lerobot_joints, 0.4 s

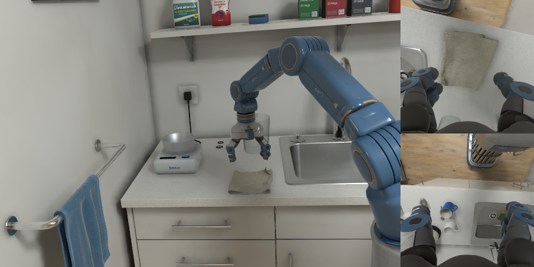R joints -21 -2 -11 105 -20 81 -75, 357 -221 1279, 0 0 -100, 0 100 0, 115, tips 0 -72 116, 15 70 117, -15 70 117. L joints 12 46 -32 68 7 59 -112, 514 472 1024, 0 -1 -100, -24 97 -1, 85, tips 0 54 116, 15 -54 118, -15 -54 118. Torso joints 262. Camera -790 423 1514, 94 15 -30, 13 -99 -8
{"right_j1.pos": -21.4, "right_j2.pos": -1.9, "right_j3.pos": -10.6, "right_j4.pos": 105.1, "right_j5.pos": -20.3, "right_j6.pos": 81.3, "right_j7.pos": -75.3, "right_grip.pos": 100, "right_thumb_x.pos": 0.0, "right_thumb_y.pos": -71.6, "right_thumb_z.pos": 115.8, "right_index_x.pos": 15.3, "right_index_y.pos": 70.5, "right_index_z.pos": 117.4, "right_middle_x.pos": -15.3, "right_middle_y.pos": 70.5, "right_middle_z.pos": 117.4, "left_j1.pos": 11.7, "left_j2.pos": 45.8, "left_j3.pos": -31.7, "left_j4.pos": 68.4, "left_j5.pos": 7.0, "left_j6.pos": 59.4, "left_j7.pos": -112.0, "left_grip.pos": 74, "left_thumb_x.pos": 0.0, "left_thumb_y.pos": 53.8, "left_thumb_z.pos": 116.3, "left_index_x.pos": 15.3, "left_index_y.pos": -54.3, "left_index_z.pos": 117.9, "left_middle_x.pos": -15.0, "left_middle_y.pos": -53.7, "left_middle_z.pos": 117.7, "t1.pos": 261.6}

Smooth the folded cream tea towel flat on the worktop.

{"right_j1.pos": -21.4, "right_j2.pos": -1.9, "right_j3.pos": -10.6, "right_j4.pos": 105.0, "right_j5.pos": -20.3, "right_j6.pos": 81.3, "right_j7.pos": -75.2, "right_grip.pos": 100, "right_thumb_x.pos": 0.0, "right_thumb_y.pos": -71.6, "right_thumb_z.pos": 115.8, "right_index_x.pos": 15.3, "right_index_y.pos": 70.4, "right_index_z.pos": 117.4, "right_middle_x.pos": -15.3, "right_middle_y.pos": 70.4, "right_middle_z.pos": 117.4, "left_j1.pos": 15.9, "left_j2.pos": 55.5, "left_j3.pos": -30.3, "left_j4.pos": 54.9, "left_j5.pos": 10.9, "left_j6.pos": 62.8, "left_j7.pos": -104.7, "left_grip.pos": 59, "left_thumb_x.pos": 0.0, "left_thumb_y.pos": 44.5, "left_thumb_z.pos": 116.3, "left_index_x.pos": 15.3, "left_index_y.pos": -45.0, "left_index_z.pos": 117.9, "left_middle_x.pos": -15.0, "left_middle_y.pos": -44.4, "left_middle_z.pos": 117.7, "t1.pos": 261.6}
